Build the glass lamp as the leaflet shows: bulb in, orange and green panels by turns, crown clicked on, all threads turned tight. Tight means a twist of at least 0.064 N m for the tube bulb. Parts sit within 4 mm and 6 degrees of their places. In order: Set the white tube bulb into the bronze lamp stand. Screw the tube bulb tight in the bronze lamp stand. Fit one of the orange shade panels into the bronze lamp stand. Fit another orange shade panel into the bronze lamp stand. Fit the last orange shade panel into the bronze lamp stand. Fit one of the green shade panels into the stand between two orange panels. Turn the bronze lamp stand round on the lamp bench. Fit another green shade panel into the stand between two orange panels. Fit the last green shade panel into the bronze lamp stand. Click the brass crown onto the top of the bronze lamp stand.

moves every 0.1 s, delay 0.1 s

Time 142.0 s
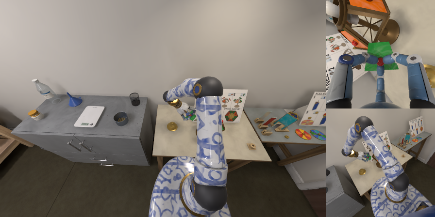C549 R559660371570571494429570497013t500485631i513507631m488507632e544561323

R511490488472474496500
R512491488472476496500
R513492489473478496500
R512494490475480496500
R513497491479483497500
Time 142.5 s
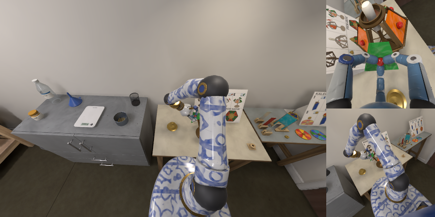C549 R565655365578563494448558437013t500485631i513507631m488507632e547558321

R513499493483487498500
R513502495489492499500
R512504497493495499500
R508504498
hold
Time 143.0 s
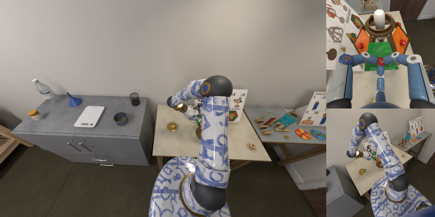C549 R571657363580560494460545420013t500485631i513507631m488507632e549558321

hold
R499499500500500500500
hold
R501501499
R503502499
R504503498501500501500
R504503498
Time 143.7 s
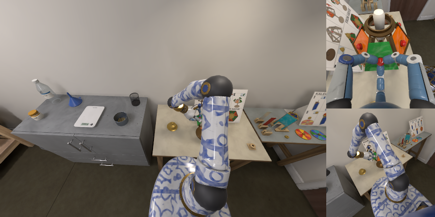C549 R572657363580560494460545420013t500485631i513507631m488507632e550558321

R504502498501499501500
R504502498
R504502498500500501500
R503503499500500501500
R503503499
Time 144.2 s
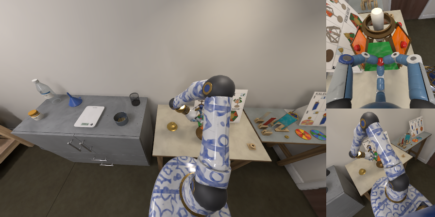C549 R574659362579561495460545420013t500485631i513507631m488507632e551558320

R502502499
R502501499
R502501500
R502502500
R502502500
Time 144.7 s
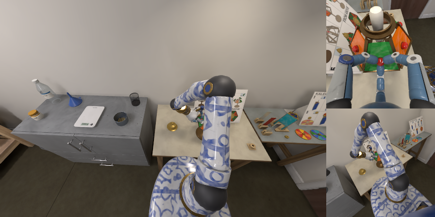C549 R575660361579561495460545420013t500485631i513507631m488507632e551558320

hold
R501501500
R502501500
R502501500
R500500500
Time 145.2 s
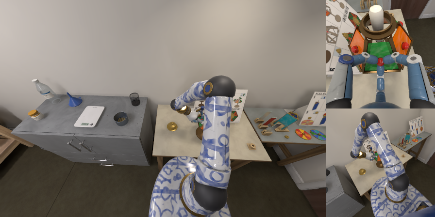C549 R576660361579561495460545420013t500485631i513507631m488507632e551559320

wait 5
Rt500504498i494496496m506497496
Rt500501500i499500500m501500500
Rt500499500i501500500m499500500
Rt500498500i501501500m499501500
Rt500498500i502501500m498501500
Rt500497500i502501500
Rt500493501i505503500m494503500
Rt500492501i506504501m495503500
Rt500493501i506504501
Rt500495501i502502501m497502501
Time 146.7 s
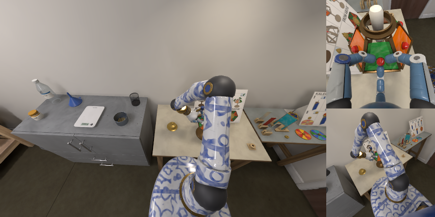C549 R575660361579561495460545420027t500477632i519511632m482510632e551558320

R499499500t500497501m497502501
R496496500t500498502i500500501
R491492500t500501501m499501501
R485488501t500503500
R486488501t500504499m501500500
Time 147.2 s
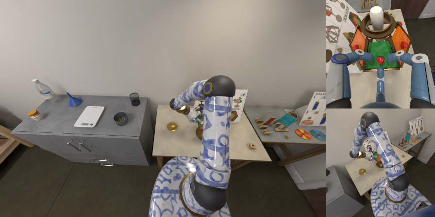C549 R573658361579562495460545420033t500474633i520512633m479512633e550557319

R492494500
R498498500
hold
hold
R492498501501501502500
